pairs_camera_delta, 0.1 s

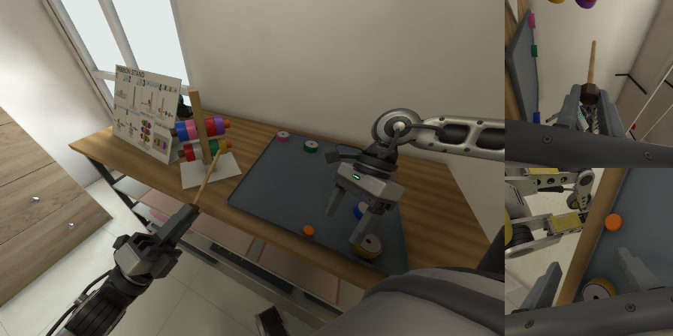R 194 119 363, -28 91 30, -16 -35 92, 76. L -131 93 351, 61 -73 32, -11 -48 -87, 22. Base. Head -23 42. Camera 414, 0 -74 -67

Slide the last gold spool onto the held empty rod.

R: position x=+22 y=+6 z=+1 rotation rx=+1.7 ry=-9.7 rz=+0.6 | L: position x=+0 y=+0 z=+0 rotation rx=+0.0 ry=+0.0 rz=+0.0 grip=-22 | base forward=+0 left=+0 turn_left=+0.0
